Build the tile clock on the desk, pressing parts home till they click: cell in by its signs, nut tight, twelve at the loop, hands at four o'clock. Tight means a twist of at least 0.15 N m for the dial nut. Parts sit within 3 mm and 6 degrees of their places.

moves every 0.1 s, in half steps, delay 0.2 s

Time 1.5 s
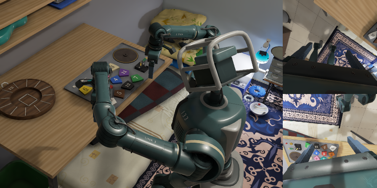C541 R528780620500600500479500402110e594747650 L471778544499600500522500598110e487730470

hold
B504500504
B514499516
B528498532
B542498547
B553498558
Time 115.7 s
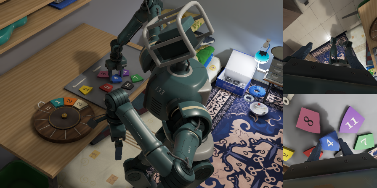C541 R480847684501600500588500547057e525730687 L489758480499600500478500598110e538733430

R450488395e476540511
R446500382500502500500
R445502380
R443502380498502501500
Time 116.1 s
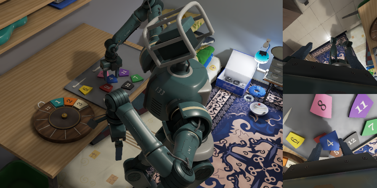C541 R473838668501600500589499546057e524731687 L490758479499600500478500598110e538734430

R443502380498502501500
R443502380
R446500382500502500500
R447500385500502500500
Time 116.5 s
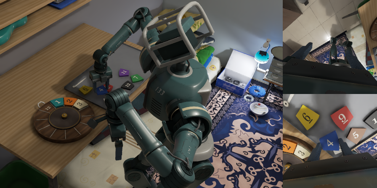C541 R461838643501600500589499545057e512753689 L490758479499600500478500598110e538734430

R452502394500502500500e422602433
R464508420
R476512447
R490512474
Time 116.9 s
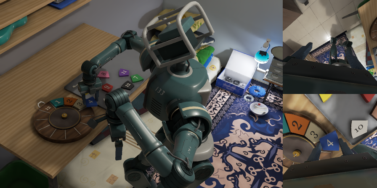C541 R450838620501600500590499543057e497780679 L489758479499600500478500598110e538734430

R497510492
hold
hold
hold
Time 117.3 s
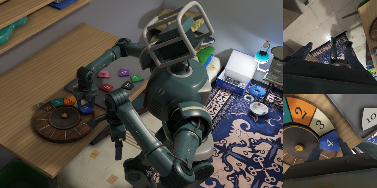C541 R447840613501600500590499544057e491786673 L489758479499600500478500598110e538734430

R502512499
R502522499
R502526499
R500522500
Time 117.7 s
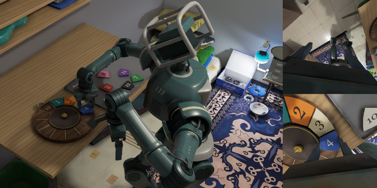C541 R447841613501600500590499544057e492786673 L490758479499600500478500598110e538734430

R502520499
R503522501
R503524501
hold
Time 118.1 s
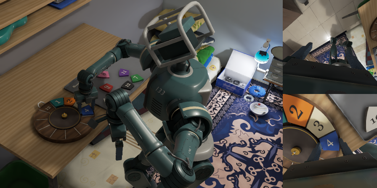C541 R447845613500600500590500544057e492787673 L490758479499600500478500598110e538734430

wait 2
R503508501
R502498499501500497510
R502496499501500497507
R499494498
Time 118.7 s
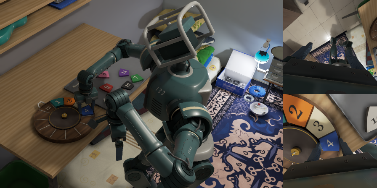C541 R447845613500600500590500543057e492787673 L490758479499600500478500598110e538734430

hold
hold
hold
R501482504500496500500
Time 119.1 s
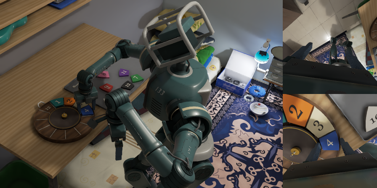C541 R447845612501600500590499543064e492788672 L490758479499600500478500598110e538734430

R508468510500490500500
R527474533500466500500
R549490559500442500500
R564498574500426500500
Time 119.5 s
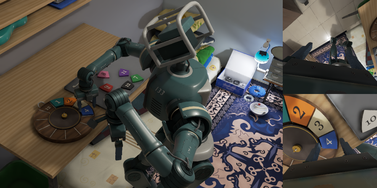C541 R448841613501600500589499546064e492786674 L489758479499600500478500598110e538734430

R568500581498418501500
R571500582500416500500
R571498582500416500500
R569498583500416500500
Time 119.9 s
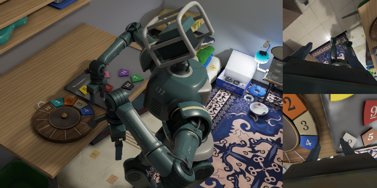C541 R462840630500600500550500587064e504769685 L489758479499600500478500598110e538734430

R569500583499416498500
R568500581499416498500
R569498583500414500500e544400480
R569498583500414500500
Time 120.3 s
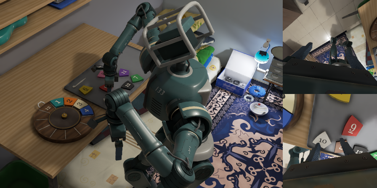C541 R474840645500600500499500600064e517742689 L490758479499600500478500598110e538734430

R568498581500416500500
R565500578500420500500
R558502570500428500500
R539512547500450500500
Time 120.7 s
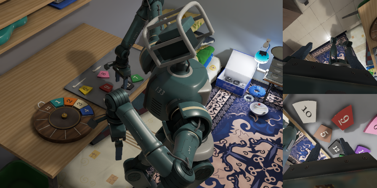C541 R491840664500600500436500577064e524723684 L490758479499600500478500598110e538734430

R520524527500472500500
R507522508
R501514502
hold
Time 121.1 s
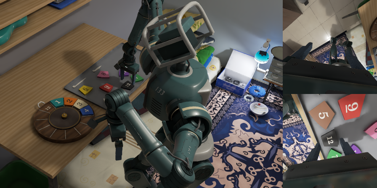C541 R498843673500600500415500553064e524718681 L490758479499600500478500598110e538734430

hold
R500500500
hold
R500502500
R502512499
R504522500500498500500
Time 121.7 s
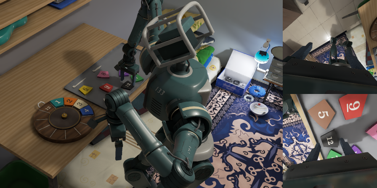C541 R498844673500600500415500553064e524719682 L490758479499600500478500598110e538734430

R503526501
R500524500
R500516500
hold
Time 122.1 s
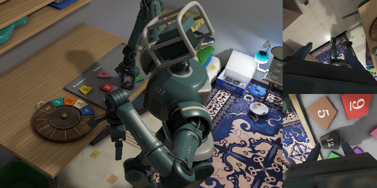C541 R498849673500600500415500553064e523723684 L490758479499600500478500598110e538734430

hold
R500498500500500500460
R500498500500500500460
R500500500500500500460
R500500500500500500490
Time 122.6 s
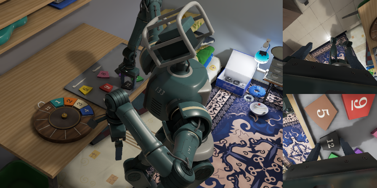C541 R498850673500600500415500553063e523725685 L490758479499600500478500598110e538734430

R500500500500500500490
R500500500500500500490
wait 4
R500480500
R495458498
R479444489
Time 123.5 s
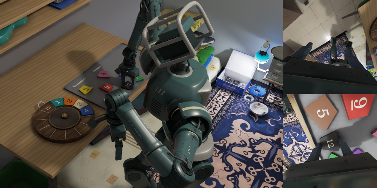C541 R498850673500600500415500553057e523725685 L490758479499600500478500598110e538734430

R457448477
R428468461500502500500
R401488447
R388500439
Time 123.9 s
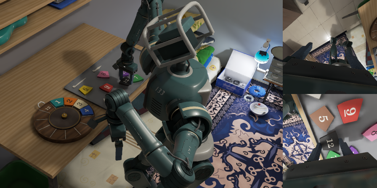C541 R494840670500600500415500553057e524717681 L490758479499600500478500598110e538734430

R385502438
R387500437501502502500
R388500439
R385502438
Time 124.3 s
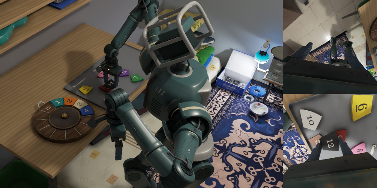C541 R472838658501600500415501553057e517730686 L489758479499600500478500598110e538734430

R385502438500502500500
R388502439e433676452
R387500437
R387500435503500501500
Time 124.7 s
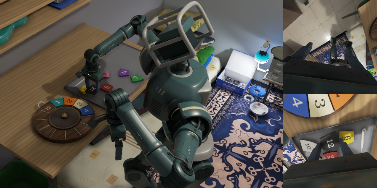C541 R449838646501600500416501555057e508765687 L490758480499600500478500598110e538734430

R388500435
R387500435501500502500
R388500439
R391500442
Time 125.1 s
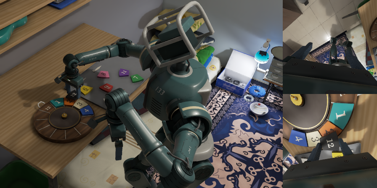C541 R425838632502600500417502556057e489788670 L490758479499600500478500598110e538734430

R400502448503502503500
R424508462
R454512479
R478512493
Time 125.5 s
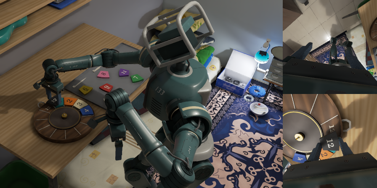C541 R403838620502600499417502556057e471789649 L489758479499600500478500598110e538733430

R491510499
hold
hold
hold
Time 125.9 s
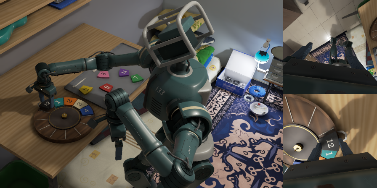C541 R397841617501600500418501557057e467788642 L490758479499600500478500598110e538733430

hold
R504510499499498498500
R505522496499496498500
R503526497
R502522499
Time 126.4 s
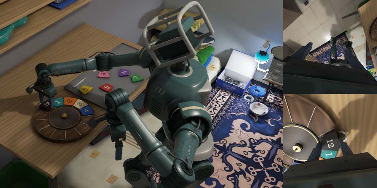C541 R397842616501600500417501556057e467788642 L490758479499600500478500598110e538734430

R503520501
R503524501500500500500
hold
hold
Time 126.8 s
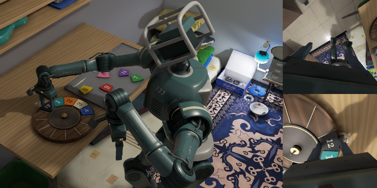C541 R397845616501600500417501555057e467789642 L490758479499600500478500598110e538733430

hold
R503510501
R501502502499500498510
R501500502499500498507
R500498500
hold
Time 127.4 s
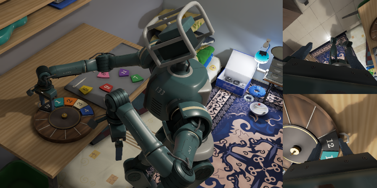C541 R397845616501600500417501555060e468790642 L490758479499600500478500598110e538734430

hold
hold
R504480500
R515466505500498500500
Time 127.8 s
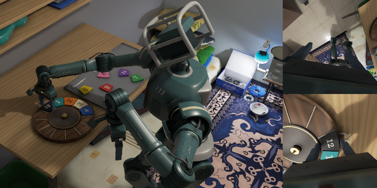C541 R397845616501600499417501555064e467789642 L489758479499600500478500598110e538734430

R549470522500492500500
R587490538500484500500e562520586
R612500548500480500500
R619502550499480498500
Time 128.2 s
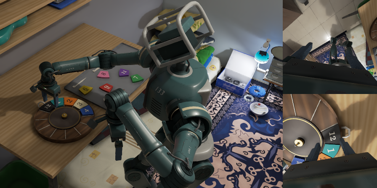C541 R402840618501600500415501553064e470789648 L489758479499600500478500598110e538734430

R624500552499478498500
R624500552499478498500
R624500552499478498500
R622500553499478498500
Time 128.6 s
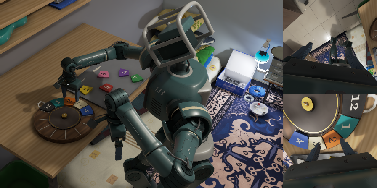C541 R426840628500600500408500540064e488789669 L489758479499600500478500598110e538734430

R622500553497478499500
R624500552497480499500
R624498552500480500500
R624498552500478500500
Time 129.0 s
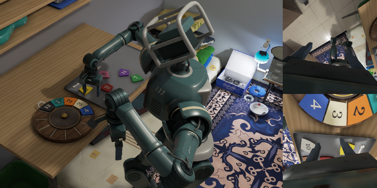C541 R454840641500600500403500523064e507768686 L489758480499600500478500598110e538734430

R617498551499480498500e534358477
R607500546499482498500
R573514531499488498500
R540526517499492498500
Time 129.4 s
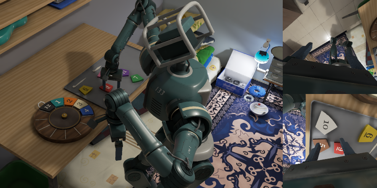C541 R479840651500600501400500509064e515732686 L490758479499600500478500598110e538734430

R514524508
R503514503
hold
R500502500
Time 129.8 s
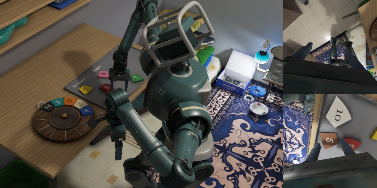C541 R486844655500600500400500504064e517727685 L489758480499600500478500598110e538734430

hold
hold
R502512499
R504524500501500502500
R503528501
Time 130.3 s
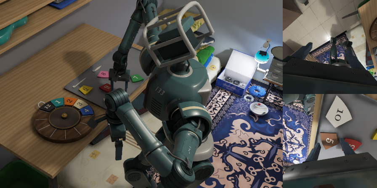C541 R487844655500600500400500504064e517728685 L490758479499600500478500598110e538734430

R501524502
R500514500
hold
hold
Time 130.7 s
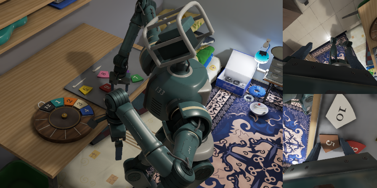C541 R487850655500600500400500504064e516732686 L490758479499600500478500598110e538734430

R500500500500500500460
R500500500500500500460
R500500500500500500460
R500500500498500501490
R500500500498500501490
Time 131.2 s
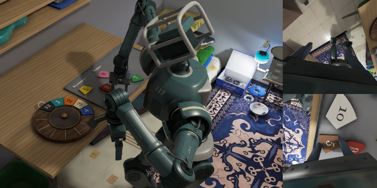C541 R487850655500600501400500504058e516733687 L490758479499600500478500598110e538734430

R500500500500500500490
hold
hold
hold
hold
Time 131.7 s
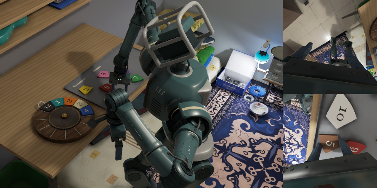C541 R487850655500600500400500504057e516733687 L490758479499600500478500598110e538734430

hold
R500480500
R497460497
R488446485
R477448468
R463464439
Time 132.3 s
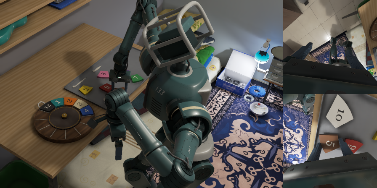C541 R487846655500600500400500504057e517729685 L489758480499600500478500598110e538734430

R447484415499502498500
R437496406
R437500406
R439502405500502500500
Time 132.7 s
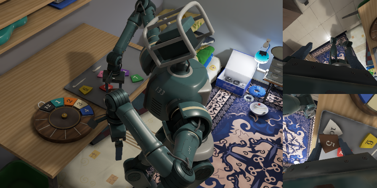C541 R478838640501600500400501504057e515734687 L490758479499600500478500598110e538734430

R439502405e450688467
R439502405500502500500
R435500398501502502500
R440502401500502500500
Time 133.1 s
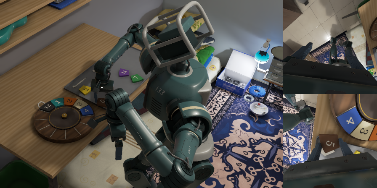C541 R465838621501600500400501506057e507771686 L490758480499600500478500598110e538734430

R445502409
R458504432500500500500
R473510457
R488512479
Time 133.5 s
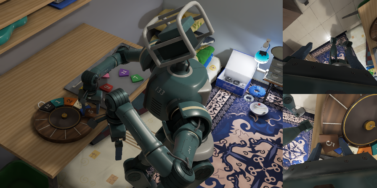C541 R453838601501600500400501507057e491794668 L489758479499600500478500598110e538733430

R495510493
R500506500
hold
hold
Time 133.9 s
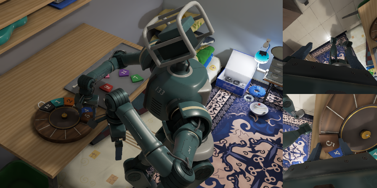C541 R450840598501600500400501507057e487797662 L490758479499600500478500598110e538733430

R500500500
hold
R500508500500502500500
R498520501501502502500
R499526503
R499524503
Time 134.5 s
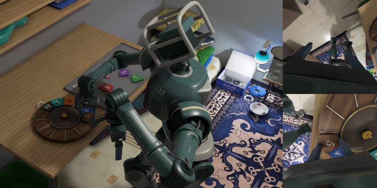C541 R450841598501600500400501507057e487798662 L490758479499600500478500598110e538734430

R501522502
R503520501
R503520501
hold
